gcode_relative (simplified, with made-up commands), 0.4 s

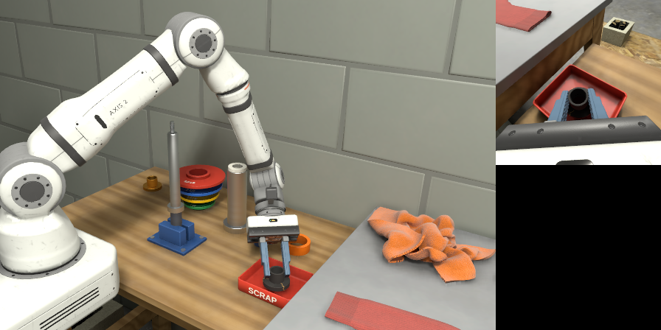R 365 -356 40, -61 -50 -61, -64 77 0, 31. Camera -396 -773 643, 77 50 -38, 55 -83 2

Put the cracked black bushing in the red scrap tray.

G91 G1 X-0.1 Y-0.2 Z-6.6 A0.0 B0.0 C0.0 S0.1
